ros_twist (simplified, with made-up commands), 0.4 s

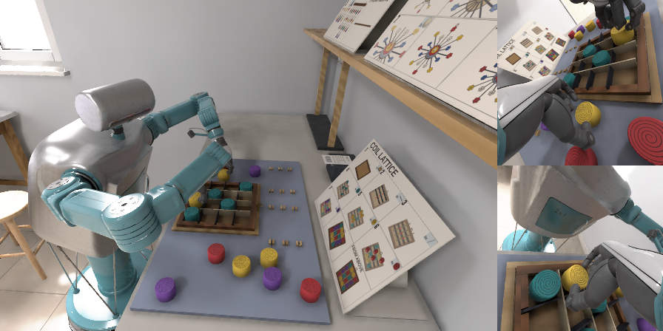R 450 -69 62, -2 -2 -100, -73 69 0, 25, tips 16 19 107, 16 74 108, 6 45 63. L 506 132 50, 0 0 -100, -73 68 0, 32, tips 15 -14 109, 15 -80 110, 6 -44 74. Base. Camera 690 -771 616, -8 86 -51, 100 10 1

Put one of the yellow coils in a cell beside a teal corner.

right_twist: {linear: {x: 0.000, y: 0.001, z: -0.044}, angular: {x: 0.00, y: 0.00, z: 0.00}}
right_gripper: {position: 0.010}
right_thumb: {thumb_x: 0.000, thumb_y: 0.000, thumb_z: 0.000}
right_index: {index_x: 0.000, index_y: 0.000, index_z: 0.000}
right_middle: {middle_x: 0.000, middle_y: 0.000, middle_z: 0.000}
left_twist: {linear: {x: 0.000, y: 0.000, z: 0.000}, angular: {x: 0.00, y: 0.00, z: 0.00}}
left_gripper: {position: 0.033}
left_thumb: {thumb_x: 0.000, thumb_y: 0.000, thumb_z: 0.000}
left_index: {index_x: 0.000, index_y: 0.000, index_z: 0.000}
left_middle: {middle_x: 0.000, middle_y: 0.000, middle_z: 0.000}
cmd_vel: {linear: {x: 0.000, y: 0.000}, angular: {z: 0.000}}
